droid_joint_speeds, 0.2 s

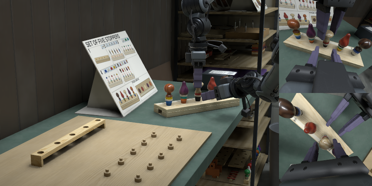R joints 76 23 -104 91 -70 -13 151, 449 -99 101, 0 0 -100, -10 100 0, 49. L joints 29 28 -101 94 38 -20 39, 401 -60 64, 70 -62 -36, -67 -74 0, 43. Torso joints 687. Base. Camera 370 1478 439, 18 -96 -23, -98 -18 -1

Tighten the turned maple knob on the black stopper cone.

[-0.01, 0.00, 0.00, -0.01, 0.01, 0.00, -0.02, 0.48, 0.00, 0.00, 0.00, 0.00, 0.00, 0.00, 0.00, 0.54, 0.000, 0.000, 0.000, 0.00]
